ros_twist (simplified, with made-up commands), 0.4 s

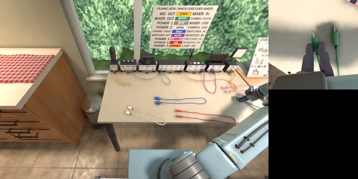R 477 -521 838, 20 26 -94, 79 -61 0, 10. Base. Head 0 49. Camera 18 184 1469, 66 0 -75, 0 -100 0

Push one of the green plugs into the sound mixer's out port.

twist: {linear: {x: 0.060, y: 0.194, z: 0.103}, angular: {x: 0.00, y: -0.01, z: -0.24}}
gripper: {position: 0.000}
cmd_vel: {linear: {x: 0.000, y: 0.000}, angular: {z: 0.000}}
head: {pan: 0.00, tilt: 0.00}
